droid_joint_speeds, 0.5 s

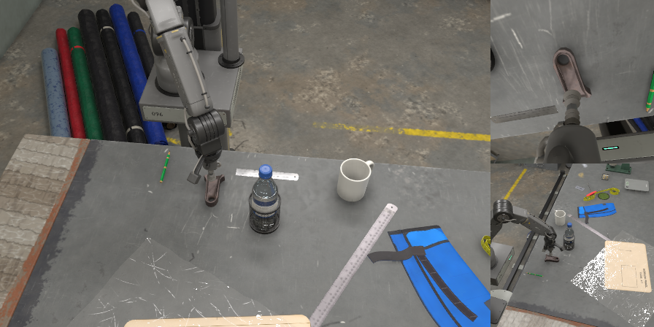R joints -5 28 22 115 -16 40 37, 451 172 54, 0 0 -100, 0 -100 0, 40. Torso joints 493. Base. Camera 1271 387 1104, -64 -9 -76, -13 99 -2

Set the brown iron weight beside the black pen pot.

[-0.06, 0.14, -0.07, 0.00, -0.07, -0.13, 0.05, 1.00, 0.000, 0.000, 0.000, 0.000]
